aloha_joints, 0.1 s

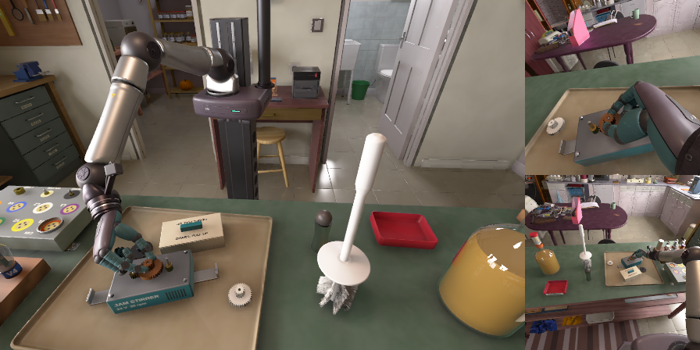R joints 14 75 10 56 -105 -40 125, 770 75 91, 0 77 -64, 100 0 0, 5, tips 15 32 124, 16 59 125, 7 44 72, -10 40 63, -21 39 57. Torso joints 765. Base. Camera 1028 398 536, -80 -19 -57, -22 97 -2
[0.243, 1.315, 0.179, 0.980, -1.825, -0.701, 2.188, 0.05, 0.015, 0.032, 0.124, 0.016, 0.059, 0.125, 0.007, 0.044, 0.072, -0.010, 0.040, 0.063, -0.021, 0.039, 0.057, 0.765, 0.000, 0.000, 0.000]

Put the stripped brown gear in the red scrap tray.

[0.239, 1.254, 0.165, 1.017, -1.830, -0.710, 2.219, 0.00, 0.016, 0.043, 0.120, 0.018, 0.045, 0.121, 0.007, 0.044, 0.069, -0.010, 0.040, 0.061, -0.020, 0.040, 0.055, 0.765, 0.000, 0.000, 0.000]
